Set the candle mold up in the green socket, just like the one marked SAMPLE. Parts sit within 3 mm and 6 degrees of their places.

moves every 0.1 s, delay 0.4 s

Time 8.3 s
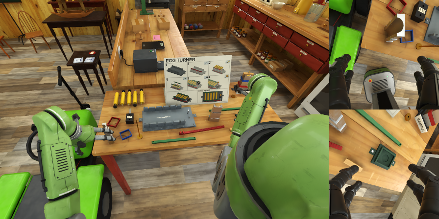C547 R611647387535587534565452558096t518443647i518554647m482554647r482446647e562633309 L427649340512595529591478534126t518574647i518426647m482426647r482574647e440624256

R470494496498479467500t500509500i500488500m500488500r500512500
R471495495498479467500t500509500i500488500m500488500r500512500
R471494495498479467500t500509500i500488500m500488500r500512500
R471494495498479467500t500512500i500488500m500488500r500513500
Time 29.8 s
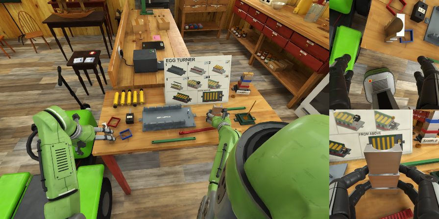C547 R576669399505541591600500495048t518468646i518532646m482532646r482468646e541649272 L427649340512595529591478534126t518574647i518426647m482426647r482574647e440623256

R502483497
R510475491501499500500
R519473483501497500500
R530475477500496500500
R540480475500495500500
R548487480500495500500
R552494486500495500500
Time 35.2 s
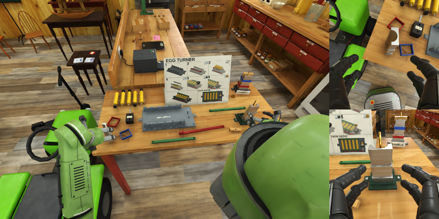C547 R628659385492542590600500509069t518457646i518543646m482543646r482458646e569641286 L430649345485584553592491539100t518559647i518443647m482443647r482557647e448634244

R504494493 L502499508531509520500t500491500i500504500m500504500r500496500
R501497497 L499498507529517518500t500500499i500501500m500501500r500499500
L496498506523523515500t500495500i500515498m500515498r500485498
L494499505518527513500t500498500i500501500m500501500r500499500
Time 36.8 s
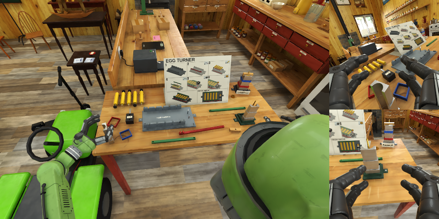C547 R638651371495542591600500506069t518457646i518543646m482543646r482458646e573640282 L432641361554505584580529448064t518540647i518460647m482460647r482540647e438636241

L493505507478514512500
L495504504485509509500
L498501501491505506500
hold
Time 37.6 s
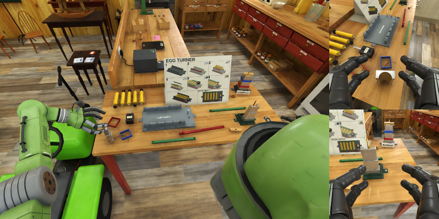C547 R638651371495542591600500506069t518457646i518543646m482543646r482458646e573640281 L428644366571563531540500408064t518540647i518460647m482460647r482540647e420601278

hold
hold
L500498497
hold
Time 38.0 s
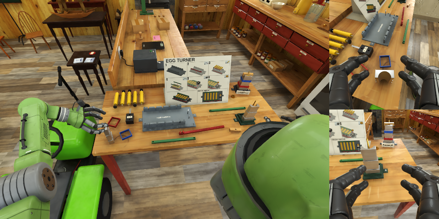C547 R638651371495542591600500506069t518457646i518543646m482543646r482458646e573640282 L428644366571564530539500408064t518540647i518460647m482460647r482540647e420600279

L499498498
hold
hold
L501505498
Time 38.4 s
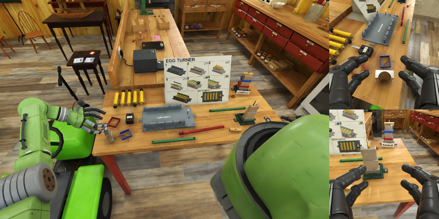C547 R638651371495542591600500506069t518457646i518543646m482543646r482458646e573640282 L428644366571564530539500408064t518540647i518460647m482460647r482540647e420600279

L503510498
L505515499
L505516500
L504515500
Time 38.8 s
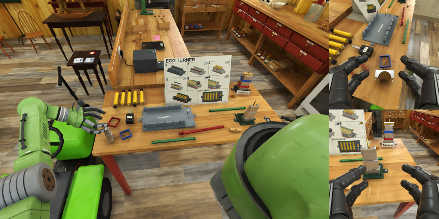C547 R638651371495542591600500506069t518457646i518543646m482543646r482458646e573640282 L428644366571564530539500408064t518540647i518460647m482460647r482540647e420600279

L503511500
hold
L501501499
hold
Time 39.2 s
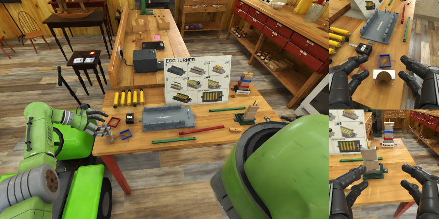C547 R638651371495542591600500506069t518457646i518543646m482543646r482458646e573640282 L430650366571564530539500408064t518540647i518460647m482460647r482540647e420603279

Lt500497500i500503500m500503500r500497500
Lt500492500i500508500m500508500r500492500
Lt500488500i500512500m500512500r500488500
Lt500497499i500505499m500505499r500495499
Lt500485496i500522494m500522494r500478494
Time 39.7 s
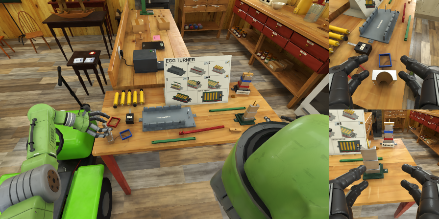C547 R638651371495542591600500506069t518457646i518543646m482543646r482458646e573640282 L431653367571564530539500408063t518540647i518460647m482460647r482539647e421603279

Lt500475491i500536485m500536485r500463485
Lt500468486i500543477m500547476r500452476
Lt500483493i500523488m500542480r500457480
Lt500517508i500475511m500503501r500496501
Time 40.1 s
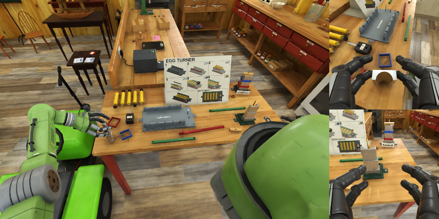C547 R638651371495542591600500506069t518457646i518543646m482543646r482458646e573640282 L431653367571564530539500408044t518530646i518470646m482470646r482531647e421603279

Lt500518507i500474511
Lr500495500
Li500490502m500505500r500493499
Lt500501501i500498501m500506500r500492499
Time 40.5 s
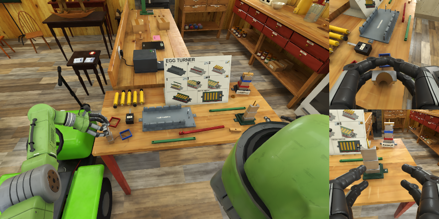C547 R638651371495542591600500506069t518457646i518543646m482543646r482458646e573640282 L431653367571564530539500408000t518509640i518498636m482472646r482529646e421604279

Lm500507499r500491498
Lt500499500m500508499r500490499
Lr500489499
Lm500509498r500489498
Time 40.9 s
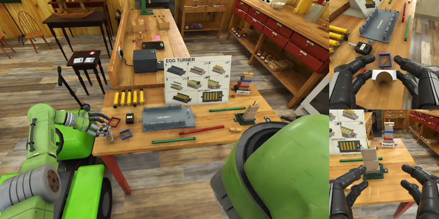C547 R638651371495542591600500506069t518457646i518543646m482543646r482458646e573640282 L431653367571564530539500408037t518527646i518474646m482470647r482531647e421603279

L500496498m500510498r500488497
L500490498r500488497
L505482498500497500500m500511497r500487497
L513475496501493500500m500512496r500487496
L524476491500489500500m500513496r500486496
L533478488500486500500m500514496r500486496
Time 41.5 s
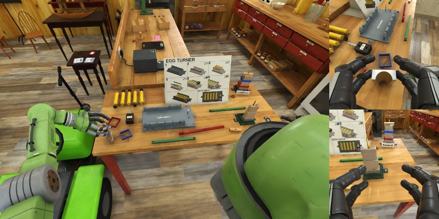C547 R638651371495542591600500506069t518457646i518543646m482543646r482458646e573640282 L431652367571564530539500408036t518526647i518474647m482470648r482530648e421603279

L539481487500484500500m500515496r500486496
L539482488500483499500m500516496r500485496
L536483489500484499500
L531485490500487499500m500517496r500484495
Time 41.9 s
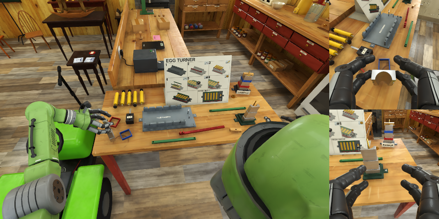C547 R639651371495542591600500506069t518457646i518543646m482543646r482458646e573640281 L436645365567565536547500412036t518526647i518474647m482470647r482529647e426608272

L524488492501490499500m500518496
L516491494501493499500m500518495r500483495
L509495496500496500500m500519495
L503497497500498500500m500520495r500482495
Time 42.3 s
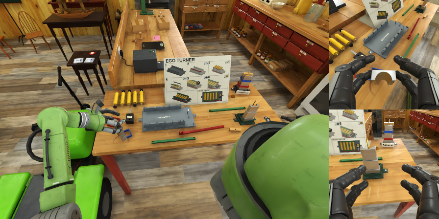C547 R638651371495542591600500506069t518457646i518543646m482543646r482458646e573640282 L451637362557565551567500426036t518526647i518474647m482470647r482529647e438617259

hold
Lm500521494r500481494
hold
Lm500522494r500480494
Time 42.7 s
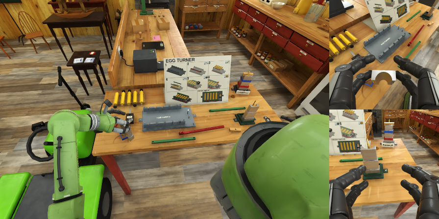C547 R638651371495542591600500506069t518457646i518543646m482543646r482458646e573640282 L458634360551564557575500434036t518526647i518474647m482470647r482529647e443619253

hold
Lm500523493r500479494 B500499500
Lm500524493r500479493 B500495500
Lr500478493 B500488500
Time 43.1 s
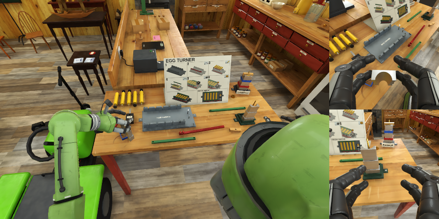C547 R638651371495542591600500506069t518457646i518543646m482543646r482458646e573640282 L458634359550564558575500434036t518526647i518474647m482470647r482529647e444619252

Lm500525492 B500481500
L503499500r500477493 B500475500
R503502500500500501500 Lm500526492 B500470500
Lr500476492 B500464500
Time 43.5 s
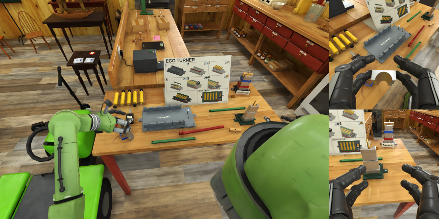C547 R638651371495542591600500506069t518457646i518543646m482543646r482458646e573640282 L459634360551564558575500434036t518526647i518474647m482471647r482529647e444619253

Lm500527491 B500459500
Lm500528491r500475492 B500454500
B500450500
Lm500529490r500474491 B500446500
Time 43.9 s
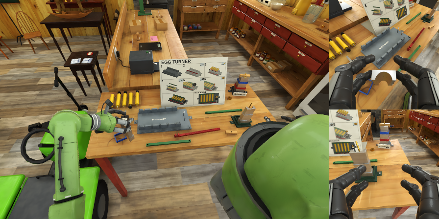C547 R639651371495542591600500506069t518457646i518543646m482543646r482458646e573640282 L459634360551564558575500434036t518526647i518474647m482471647r482529647e444619253

B500443500
Lr500473491 B500440500
Lm500530490 B500438500
Lm500530489 B500437500
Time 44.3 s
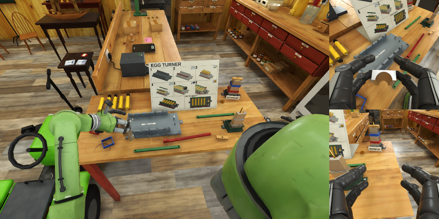C547 R639651371495542591600500506069t518457646i518543646m482543646r482458646e574640282 L459634360551564558575500434036t518526647i518474647m482471647r482529647e445619253

Lm500531489r500472490 B500437500
Lr500471490 B500436500
L499498498m500532488 B500436500
B500438500
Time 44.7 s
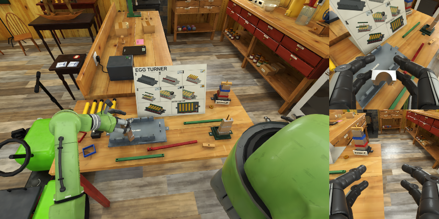C547 R639651371495542591600500506069t518457646i518543646m482543646r482458646e573640282 L459634360551564558575500434036t518526647i518474647m482471647r482529647e444619253

Lr500470489 B500441500
Lm500533487 B500443500
Lr500469489 B500446500
Lm500534487 B500449500
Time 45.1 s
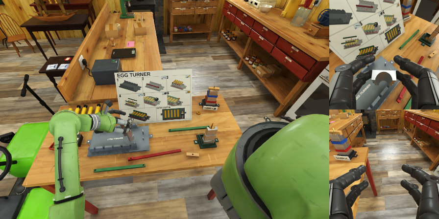C547 R638651371495542591600500506069t518457646i518543646m482543646r482458646e573640282 L459634360551564558575500434036t518526647i518474647m482471647r482529647e444619252

Lr500468488 B500454500
Lm500534486 B500460500
Lm500535486r500467488 B500465500
B500470500
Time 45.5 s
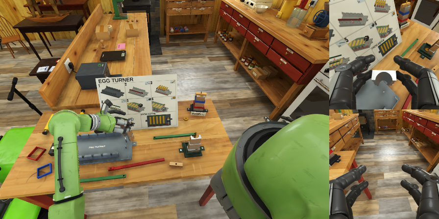C547 R638651371495542591600500506069t518457646i518543646m482543646r482458646e572640282 L458634359550564558575500434036t518526647i518474647m482471647r482529647e443619252

Lr500466487 B500475500
Lm500536485 B500482500
B500489500
Lm500537485r500465487
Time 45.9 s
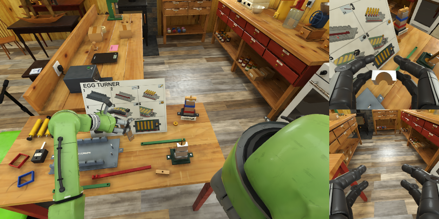C547 R638652371495542591600500506069t518457646i518543646m482543646r482458646e572640281 L458634359550564558575500434036t518526647i518474647m482471647r482529647e443619252

Lr500465486
Lm500537484r500464486
Lm500538484
Lr500464485
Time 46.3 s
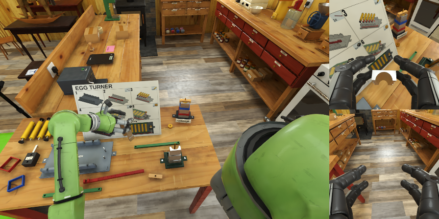C547 R638652371495542591600500506069t518457646i518543646m482543646r482458646e572640281 L458634359550564558575500434036t518526647i518474647m482471647r482529647e443619252

Lm500538483r500463485
hold
Lr500462484
hold
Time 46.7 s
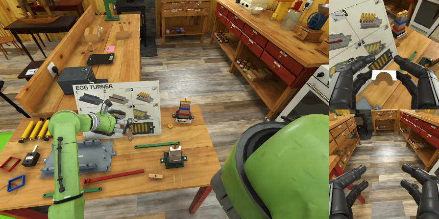C547 R638651371495542591600500506069t518457646i518543646m482543646r482458646e573640282 L459634360551564558575500434036t518526647i518474647m482471647r482529647e444619253

hold
hold
hold
L506500497500497500500r500461483
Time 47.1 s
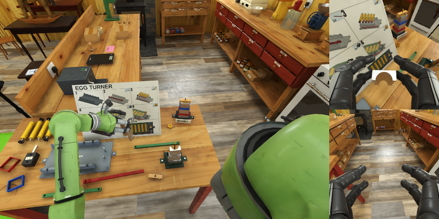C547 R638651371495542591600500506069t518457646i518543646m482543646r482458646e573640282 L458634359550564558575500434036t518526647i518474647m482471647r482529647e443619252

L513501495500494500500
L522502493500491500500
L530501491500488500500
L537502489500484500500
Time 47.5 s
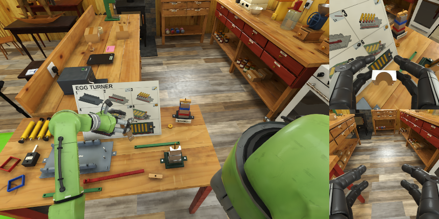C547 R638651371495542591600500506069t518457646i518543646m482543646r482458646e573640282 L459634360551564558575500434036t518526647i518474647m482471647r482529647e444619253

L541503488500482500500
L542502488501482500500
L542503488500482500500
L542503489500482500500
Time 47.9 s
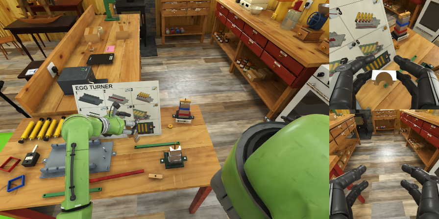C547 R638651371495542591600500506069t518457646i518543646m482543646r482458646e573640282 L467635358543564563583500444036t518526646i518474647m482471647r482529647e449622247

L542503489500481500500
L542503489501481500500
L542503489501482500500
L540503489500483500500
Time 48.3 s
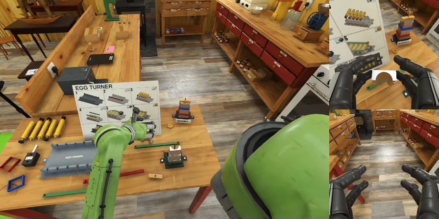C547 R638651371495542591600500506069t518457646i518543646m482543646r482458646e573640282 L483637354525565572594500467036t518526646i518474647m482471647r482529647e456625238

L537503489500484500500
L527507487500488500500
L516511485500493499500
L506512485500497499500
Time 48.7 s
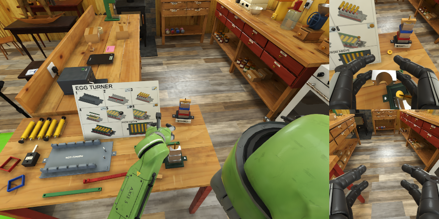C547 R638651371495542591600500505069t518457646i518543646m482543646r482458646e573640282 L500639350505564576600500493036t518526647i518474647m482471647r482529647e463625238

L502509488
hold
hold
L500499499
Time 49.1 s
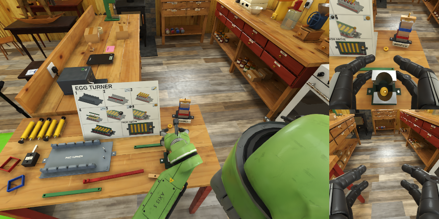C547 R638651371495542591600500506069t518457646i518543646m482543646r482458646e572640282 L511642345492564576599500510036t518526647i518474647m482471647r482529647e470624239

hold
hold
hold
hold
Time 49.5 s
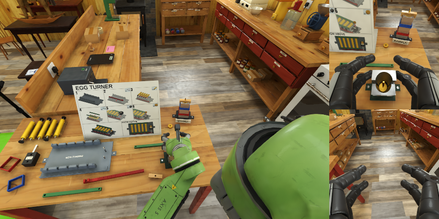C547 R638651371495542591600500506069t518457646i518543646m482543646r482458646e573640282 L512644343492564576599500511036t518526647i518474647m482471647r482529647e470625238

hold
hold
hold
hold
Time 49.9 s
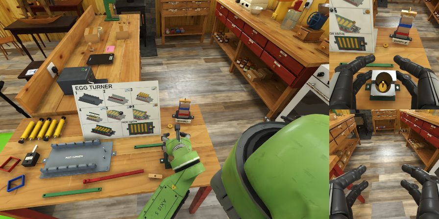C547 R638651371495542591600500506069t518457646i518543646m482543646r482458646e572640282 L512645343492564576599500511036t518526647i518474647m482471647r482529647e470625237

hold
L499499497
L499500496
L499501496
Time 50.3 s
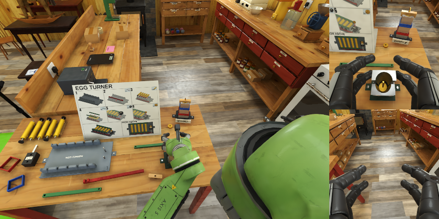C547 R638651371495542591600500506069t518457646i518543646m482543646r482458646e572640282 L512645343492564576599500511036t518526647i518474647m482471647r482529647e470625237

L500501496
L500502496
L499504497
L499505498
L499505499
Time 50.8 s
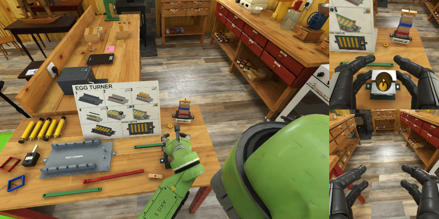C547 R638651371495542591600500506069t518457646i518543646m482543646r482458646e572640282 L512645342492564576599500511036t518526647i518474647m482471647r482529647e469625237

L500507498m500539483
L500509498
L500509498499500501500
hold
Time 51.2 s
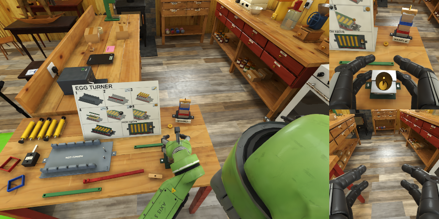C547 R638651371495542591600500506069t518457646i518543646m482543646r482458646e572640282 L512646341492564576599500511036t518526646i518474647m482471647r482529647e469626236

hold
L500505499
L500502498
L500499498r500463484
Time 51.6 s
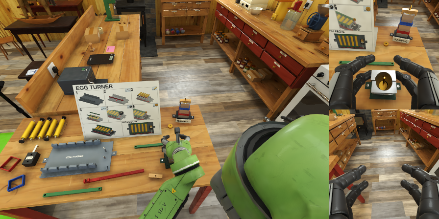C547 R638651371495542591600500506069t518457646i518543646m482543646r482458646e573640283 L513647342492564577599499511036t518526647i518474647m482471647r482528646e469626237

L499496498
L499494499
L499492499r500462484
L499493499r500463485
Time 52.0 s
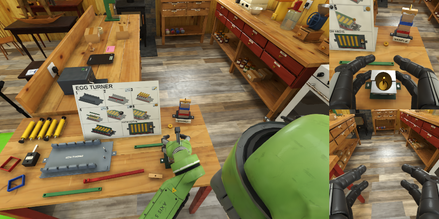C547 R638651371495542591600500506069t518457646i518543646m482543646r482458646e573640282 L513647342492564576599500511036t518526646i518474647m482471647r482528646e469626237

hold
hold
hold
L500500498
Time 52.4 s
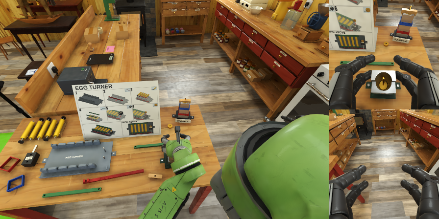C547 R638651371495542591600500506069t518457646i518543646m482543646r482458646e572640282 L512645341491564576599500511036t518526647i518474647m482471647r482528646e469625236

L500501498
L500502498
L500503498500499500500
L500504498
L500504498
